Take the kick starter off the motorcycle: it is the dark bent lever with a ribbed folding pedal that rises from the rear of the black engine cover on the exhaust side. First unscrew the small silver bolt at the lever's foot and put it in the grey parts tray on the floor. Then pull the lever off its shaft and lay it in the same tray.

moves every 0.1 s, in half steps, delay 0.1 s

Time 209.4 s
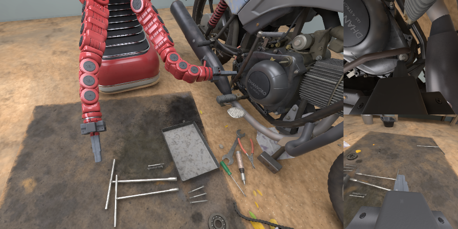C549 R439652320521553418403500476000e423592421 L591632436598508520484588544000e496608459

L502524519
L500524518
L493518514
L488504505
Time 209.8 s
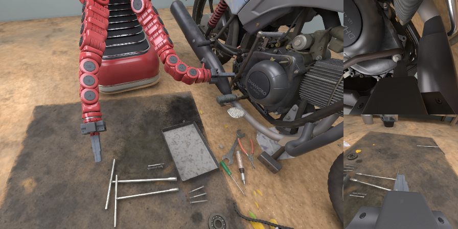C549 R439652321521553418403500475000e423592421 L590636438598508519484589544000e495610460

L495472484
L507442465
R500498500 L517440457
L519456458
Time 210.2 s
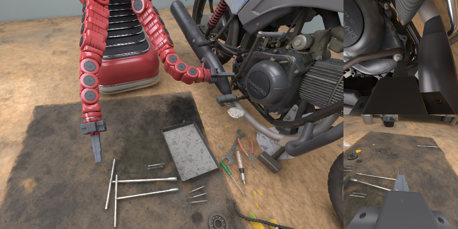C549 R439652321521553418403500475000e423592421 L590633436598508520483588544000e496608459

L515480472
R499496502 L509488487
R499496502
hold
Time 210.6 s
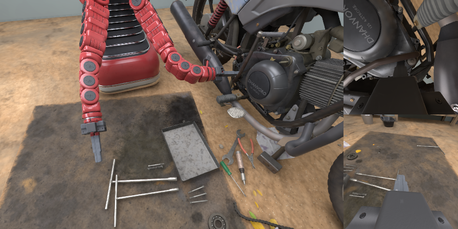C549 R439652320521553418403500476000e423592420 L593627430598509520483588544000e495602450

hold
L499498502
hold
L499500502
L499512506
L499524515
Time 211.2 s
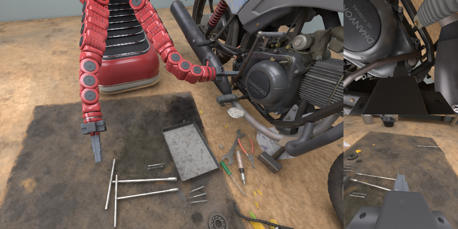C549 R439652321521553418403500475000e423592421 L593628430598508520483588544000e496603451

L498518526501500498500
L495502527
L493504530500500500500e501512538
L493514530e501512532
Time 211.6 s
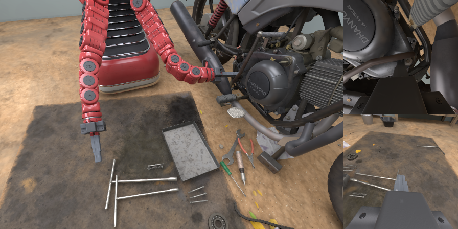C549 R439652320521553418403500476000e423592421 L593629432598507519485589544000e496606456

R499498502 L493528530
L498532526
L501530521
R500498500 L503530515
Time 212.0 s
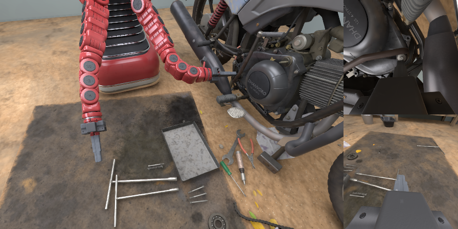C549 R439652321521553418403500475000e423592421 L591633436598507519485588544000e496609460

L505530507
L507528495
L506528496
L502522505
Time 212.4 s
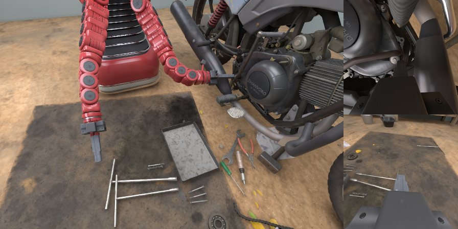C549 R439652321521553418403500475000e423592421 L591639437598507519485588544000e494610455

L498504521e495500513
L490482524501500503500e489492526
R501496503 L489462521
L495446506e483464503
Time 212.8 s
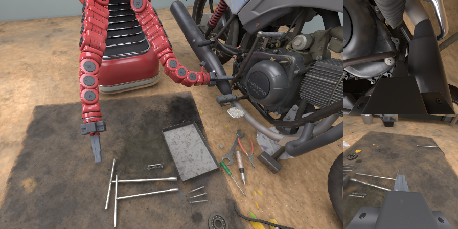C549 R439652320521553418403500476000e423592421 L590640439598508520484588545000e494610458

L500430487498500499500e487456482
L508436471e503464477
L511462456500500500500e520488479
R500498500 L518482455500498500500e532504473
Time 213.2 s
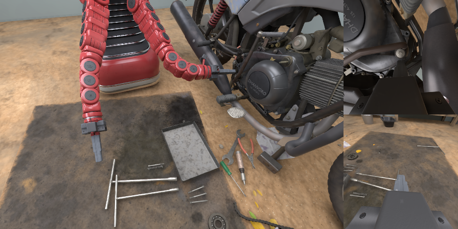C549 R439652321521553418403500475000e423592421 L591630438598508519484588544000e491603457

L516496459
L512506477
R499498502 L503516504
L497510523
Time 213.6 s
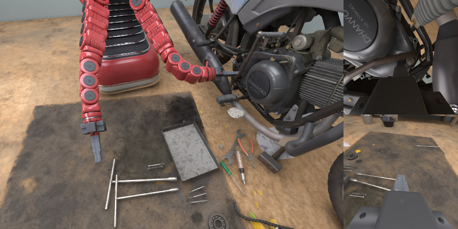C549 R439652320521553418403500476000e423592421 L593629431598508520484588544000e496604451

R499496502 L493502526500502500500
R502496501 L493508532
L493520532
R500500500 L495532527
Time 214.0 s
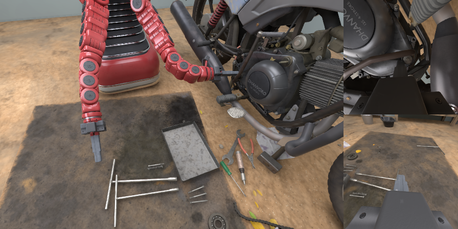C549 R439652321521553418403500475000e423592421 L592629433598507518485588544000e496607457

L501532521
L502532519
R499496502 L504532513
L508530502499498502500
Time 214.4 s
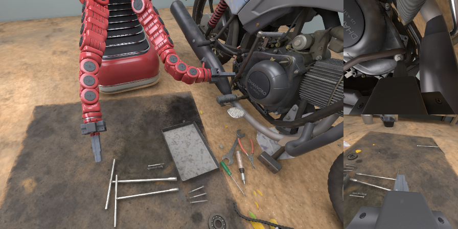C549 R439652320521553418403500475000e423592421 L590635437598507519485588544000e495610460

L508528493e496490451
L505530498e499496468
R500498500 L502518514e504510509
L497494528e509516552
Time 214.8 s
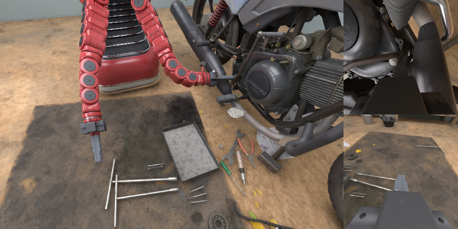C549 R439652321521553418403500476000e423592421 L591640436598507520485588544000e494610454

L492464525e518508574
L493448514
L498436490
L508436471
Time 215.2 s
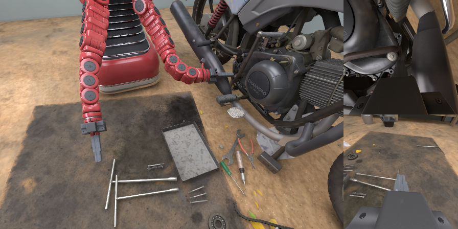C549 R439652321521553418403500475000e423592421 L590636441598508519484588544000e498612466

R500498500 L516452459e486464435
L517478453e472464409
L514494455
R499498502 L507498470
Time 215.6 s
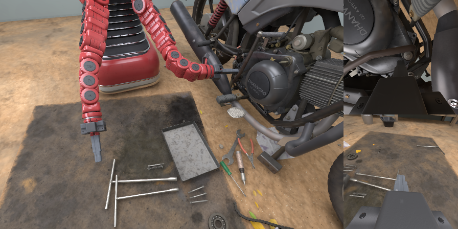C549 R439652321521553418403500476000e423592421 L593627434598508520484588544000e497606458

hold
hold
hold
L497512505
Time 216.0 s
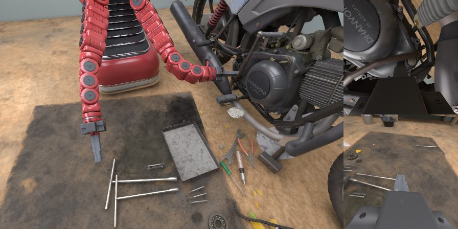C549 R439652321521553418403500476000e423592421 L593627430598508520484588544000e496603451

L496522512
L495518522
L493502526
L492504529e502514539
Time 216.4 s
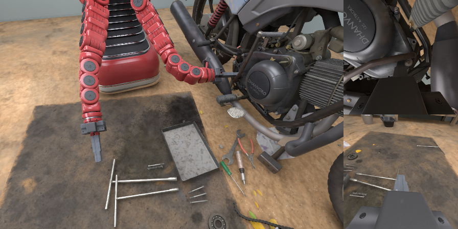C549 R439652321521553418403500476000e423592421 L593630431598507518485588544000e496605453

L491514531501498503500e501512532
R500498500 L493528528e499514520
L495538522
L504536518
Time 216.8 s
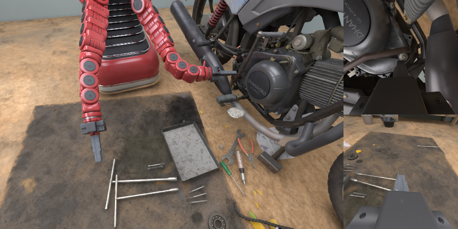C549 R439652321521553418403500475000e423592421 L591632436598507519485588544000e497608460

L504530513
R501496503 L508530506
L508526493
L506530496e498494461
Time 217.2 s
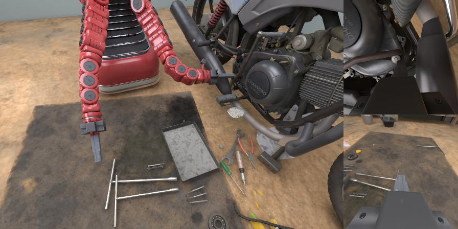C549 R439652321521553418403500475000e423592421 L590637437598507519485589544000e495610459

L504528506
L498506521501500503500
L495476522e478474504
R500496500 L491452518
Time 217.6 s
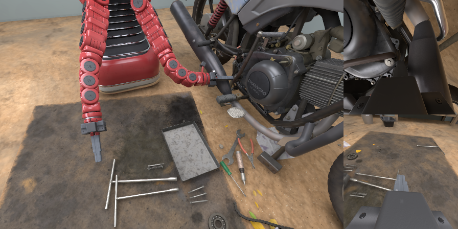C549 R439652321521553418403500475000e423592421 L591640439598508519485588545000e493609456

L495438506
L502430487
L511444461e510462467
R499498502 L517468441e533494474
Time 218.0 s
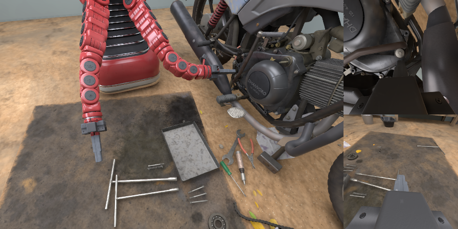C549 R439652321521553418403500475000e423592421 L591630438598508519484588545000e489601453

L518494451e540516484
L510514476e529530501
L502520505
R500498500 L495510522
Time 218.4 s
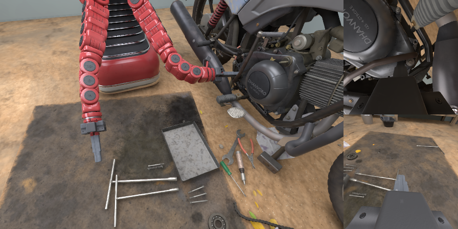C549 R439652321521553418403500476000e423592421 L593629430598508519484588544000e494601449

L493500528
L492508534
L493520535
R501498503 L495532531
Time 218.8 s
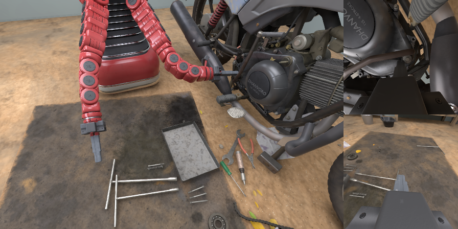C549 R439652321521553418403500475000e423592421 L591630434598507518486589544000e492602452

R499498502 L501538525
L503534520
L506534510501498503500
L508530497
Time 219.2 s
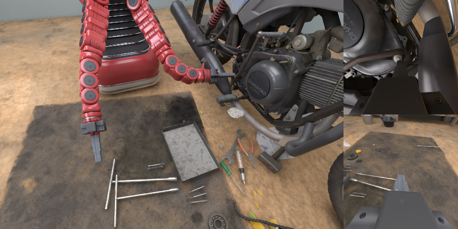C549 R439652321521553418403500475000e423592421 L590635437598507519485588545000e492606454

L509528496e522526505
R500500500 L506534501
L501512521499500502500
L500488531
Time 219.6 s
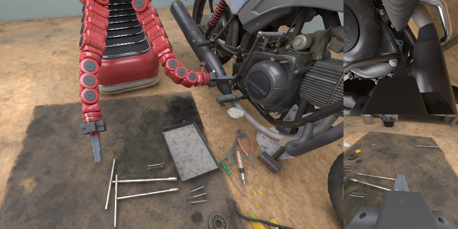C549 R439652320521553418403500476000e423592421 L591640437598507520484588545000e495612457

L491460527
R499496502 L495442506
L503432486
L514440460
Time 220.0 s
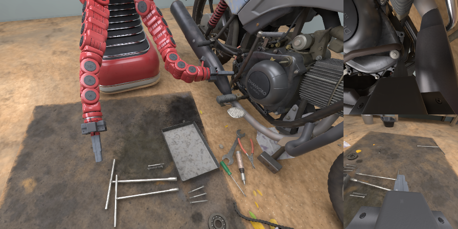C549 R439652321521553418403500475000e423592421 L590633440598508519484588544000e499613468

R500498500 L521462446e488464418
L517484446e480468411
L509496464
R499498502
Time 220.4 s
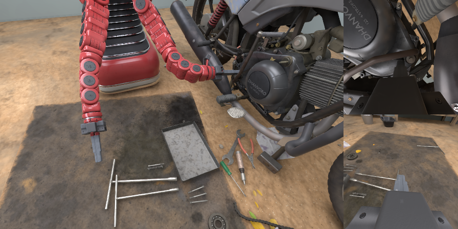C549 R439652320521553418403500476000e423592421 L593627431598508520484588544000e498607457

L501500498
hold
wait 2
L497510505499500502500
L496522512
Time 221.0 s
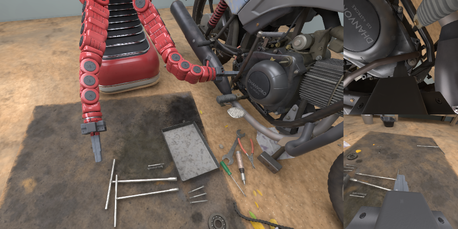C549 R439652321521553418403500475000e423592421 L593627430598508519484588544000e498606454

L494516520
L492502525
L490504529
L492516529
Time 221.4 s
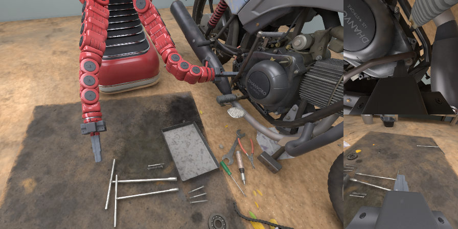C549 R439652321521553418403500476000e423592421 L593629432598508518484588544000e498608458

L493530528
L494538524
R500498500 L495542513
L496536503498500504500
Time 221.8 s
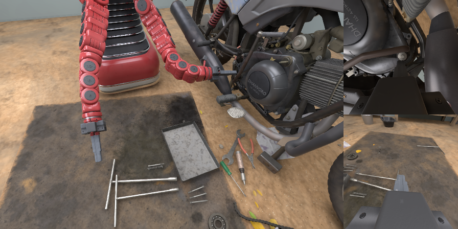C549 R439652321521553418403500475000e423592421 L591632437598507520485588544000e498612463

L502526492497500501500
L502530483498500504500
L500536487
L495540497
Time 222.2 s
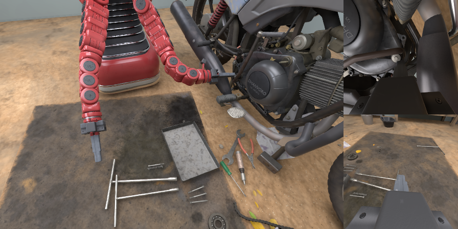C549 R439652321521553418403501476000e423592421 L591636438598505521486589543000e496612459

L492520512501504507500e501512534
Re499500502 L494470529e521504569
Re499502502 L494442515e532490570
R501496503e497504501 L499428488500504500500e528474532
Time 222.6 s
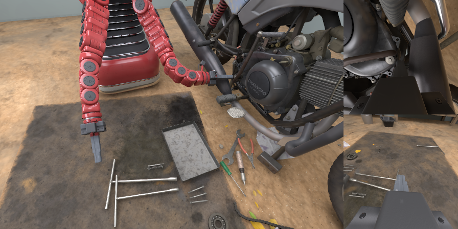C549 R439652320521553418403500476000e423592421 L590637440598508520483589543000e498612466

Re503498499 L509434469500502500500e514466482
L517454455e490466436
R500498500 L520480452500498500500e473466408
L512504459e475476417
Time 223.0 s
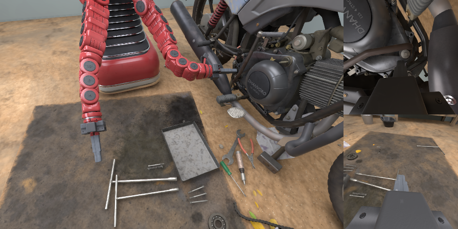C549 R439652321521553418403500475000e423592421 L592628436598508519484588544000e499608463

L502522479
L496520507
L493506523
L491502527
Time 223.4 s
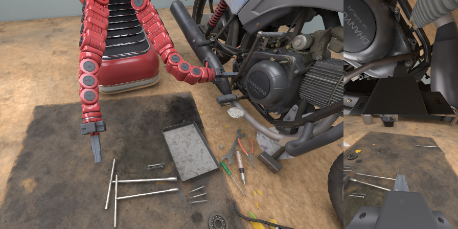C549 R439652320521553418403500476000e423591420 L593630431598508520484589544000e496605453

L493512528
R499498502 L493526526
L496534525
L501534521
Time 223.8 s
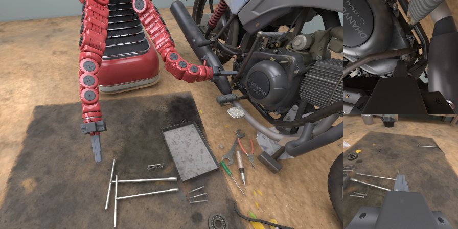C549 R439652321521553418403500475000e423592421 L591632435598508519484589544000e497610461

L501532516e488502485
L505530512e486494466
L508530497e487486446
L508530493e494488454
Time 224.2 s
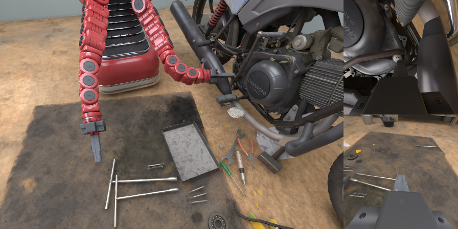C549 R439652321521553418403500475000e423592420 L590636437598507520485589544000e494610457

L504534500e497492471
L502512514e488478480
R499496502 L497482523e473458477
L489458526
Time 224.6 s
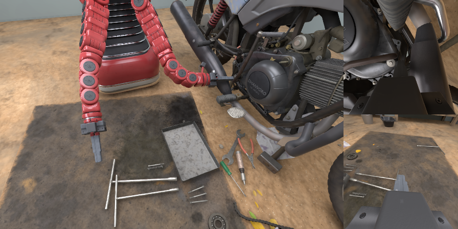C549 R439652320521553418403500476000e423591420 L591640437598508519484588544000e492607452

L493442514
L499430488
R500498500 L512440459
L521462437
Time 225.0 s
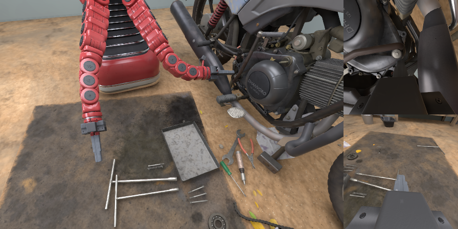C549 R439652321521553418403500475000e423591421 L590632439598508519484588544000e488598449

L519486445
hold
L504496493
hold
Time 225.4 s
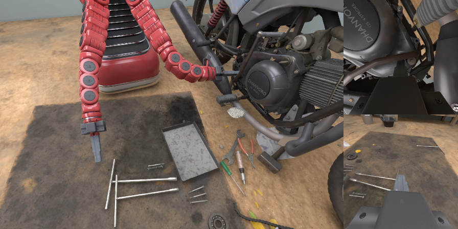C549 R438652320521553418403500476000e423591420 L593627430598509520483588544000e493598446

R501498503 L502498501
hold
hold
R500496500 L497498501
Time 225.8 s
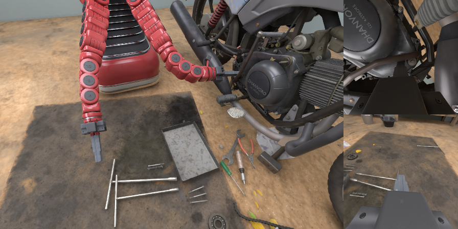C549 R439652321521553418403500475000e423592421 L593627430598509520483588544000e494598446

hold
L498502504
L498514508
L495522513
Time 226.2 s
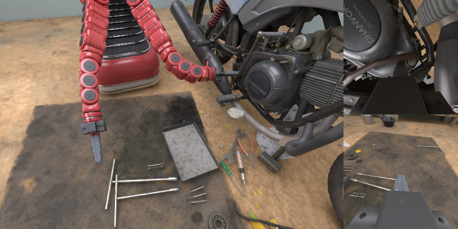C549 R439652321521553418403500475000e423591421 L593627430598508520484588544000e493598446

L493514519502500501500
L491502522
L490506529
R499498502 L492516529500498500500
